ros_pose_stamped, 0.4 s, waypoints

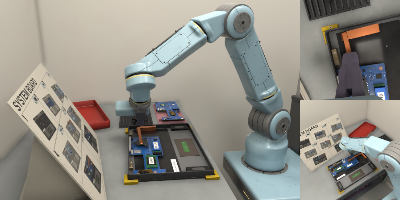R 533 33 916, -1 -47 -88, -100 2 0, 0. Camera 575 886 1257, -8 -95 -29, -100 9 -2
pose: {position: {x: 0.5331, y: 0.0328, z: 0.9164}, orientation: {x: 0.678, y: -0.695, z: 0.168, w: 0.172}}
gripper: {position: 0.0000}

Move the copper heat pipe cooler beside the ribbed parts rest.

pose: {position: {x: 0.5304, y: 0.0367, z: 0.9179}, orientation: {x: 0.693, y: -0.687, z: 0.157, w: 0.154}}
gripper: {position: 0.0180}
